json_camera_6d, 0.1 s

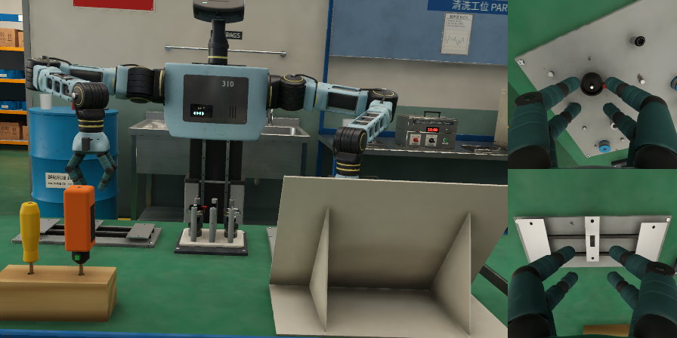R -410 37 1191, -5 98 20, 100 4 4, 39, tips 19 -28 131, 19 27 131, -19 27 131, -19 -27 131. L 233 143 1228, -5 98 19, -34 17 -92, 28, tips 19 22 131, 19 -22 131, -19 -22 131, -19 22 131. Base. Camera 415, 5 -98 -19
{"right": {"position": [-0.410, 0.037, 1.191], "rotation": [-0.032, -0.197, 0.980, 0.998, 0.041, 0.041], "gripper": 0.039, "thumb": [0.019, -0.028, 0.131], "index": [0.019, 0.027, 0.131], "middle": [-0.019, 0.027, 0.131], "ring": [-0.019, -0.027, 0.131]}, "left": {"position": [0.233, 0.143, 1.228], "rotation": [0.937, 0.115, -0.329, -0.345, 0.166, -0.924], "gripper": 0.028, "thumb": [0.019, 0.022, 0.131], "index": [0.019, -0.022, 0.131], "middle": [-0.019, -0.022, 0.131], "ring": [-0.019, 0.022, 0.131]}, "base": [0.000, 0.000, 0.000]}

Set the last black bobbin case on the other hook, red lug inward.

{"right": {"position": [-0.410, 0.037, 1.191], "rotation": [-0.032, -0.197, 0.980, 0.998, 0.040, 0.041], "gripper": 0.039, "thumb": [0.019, -0.028, 0.131], "index": [0.019, 0.028, 0.131], "middle": [-0.019, 0.028, 0.131], "ring": [-0.019, -0.027, 0.131]}, "left": {"position": [0.234, 0.145, 1.229], "rotation": [0.934, 0.118, -0.336, -0.352, 0.165, -0.921], "gripper": 0.028, "thumb": [0.019, 0.022, 0.131], "index": [0.019, -0.022, 0.131], "middle": [-0.019, -0.022, 0.131], "ring": [-0.019, 0.022, 0.131]}, "base": [0.000, 0.000, 0.000]}
